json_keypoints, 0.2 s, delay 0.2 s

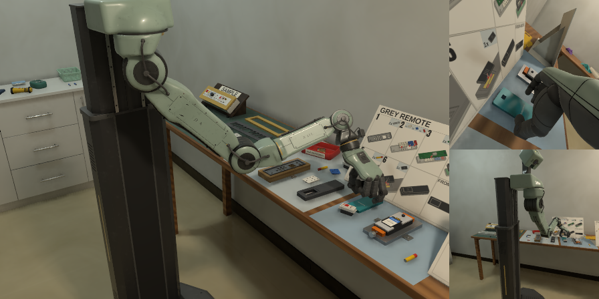R 426 579 33, 0 -1 -100, 100 -6 0, 36, tips 20 18 137, 20 94 138, 8 52 89, -13 48 80. Base. Camera 1145 -464 737, -76 51 -40, 57 82 -3
{"arm": {"points": [425.8, 579.5, 153.5, 397.6, 580.5, 33.5, 453.6, 576.8, 33.5], "thumb": [19.6, 18.2, 136.9], "index": [20.1, 94.2, 138.3], "middle": [8.3, 52.4, 89.5], "ring": [-13.4, 48.3, 79.8]}, "base": [0.0, 0.0, 0.000]}

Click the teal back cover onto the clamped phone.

{"arm": {"points": [425.0, 581.4, 128.6, 397.0, 583.1, 8.6, 453.1, 579.4, 8.6], "thumb": [19.7, 17.6, 137.3], "index": [19.9, 94.2, 138.2], "middle": [8.3, 52.4, 89.6], "ring": [-13.4, 48.6, 80.2]}}
